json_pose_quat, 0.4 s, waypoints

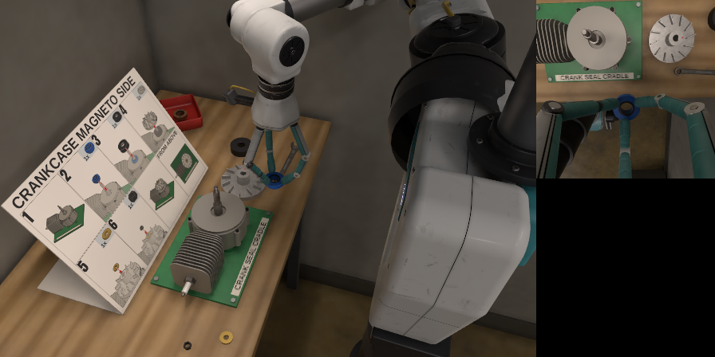R 281 -267 171, 1 -1 -100, -50 -87 0, 26, tips 0 -17 197, 17 11 198, -19 10 199. Base. Camera 81 346 815, 23 -67 -71, -94 -33 0
{"arm": {"position": [0.281, -0.267, 0.171], "rotation": [0.002, 0.967, -0.256, 0.006], "gripper": 0.026, "thumb": [0.000, -0.017, 0.197], "index": [0.017, 0.011, 0.198], "middle": [-0.019, 0.010, 0.199]}, "base": [0.000, 0.000, 0.000]}

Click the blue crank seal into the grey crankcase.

{"arm": {"position": [0.359, -0.227, 0.205], "rotation": [0.004, 0.967, -0.256, 0.005], "gripper": 0.010, "thumb": [0.000, 0.006, 0.189], "index": [-0.014, -0.007, 0.184], "middle": [0.013, -0.007, 0.185]}, "base": [0.001, 0.000, 0.000]}
